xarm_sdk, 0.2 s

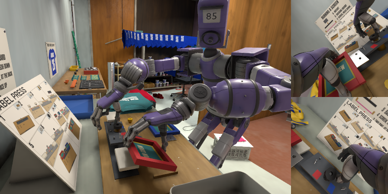R 706 17 97, 0 0 -100, 100 -6 0, 52, tips 8 17 123, 24 84 125, 6 84 125, -10 40 66. L 669 223 105, 39 0 -92, -88 28 -38, 96, tips 16 20 119, 21 -110 121, 4 -109 125, -12 -109 120. Base. Camera 916 590 390, -53 -80 -29, -84 54 3
right.set_servo_cartesian([706.4, 16.6, 96.9, 179.9, 0.0, 86.7])
right.set_gripper_position(462)
right.move_thumb(8.1, 16.9, 123.3)
right.move_index(24.1, 84.1, 125.1)
right.move_middle(6.2, 84.1, 125.1)
right.move_ring(-9.9, 40.4, 66.0)
left.set_servo_cartesian([668.9, 222.7, 104.5, -157.8, 6.2, -105.0])
left.set_gripper_position(850)
left.move_thumb(16.2, 20.1, 119.1)
left.move_index(21.3, -110.4, 121.3)
left.move_middle(4.2, -109.4, 124.6)
left.move_ring(-12.5, -109.3, 120.4)
base.move(0.0, 0.0, 0.0)

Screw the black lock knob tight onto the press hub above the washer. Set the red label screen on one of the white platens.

right.set_servo_cartesian([696.4, 32.2, 95.9, 180.1, 0.1, 86.9])
right.set_gripper_position(572)
right.move_thumb(10.1, 3.9, 124.3)
right.move_index(24.1, 84.3, 125.1)
right.move_middle(6.1, 84.2, 125.1)
right.move_ring(-9.9, 40.4, 66.2)
left.set_servo_cartesian([668.8, 222.8, 104.8, -157.7, 6.2, -105.0])
left.move_thumb(12.6, 5.0, 122.1)
left.move_index(21.3, -95.6, 125.3)
left.move_middle(4.4, -94.6, 126.6)
left.move_ring(-12.5, -102.9, 122.0)
base.move(-0.1, 0.2, 0.0)
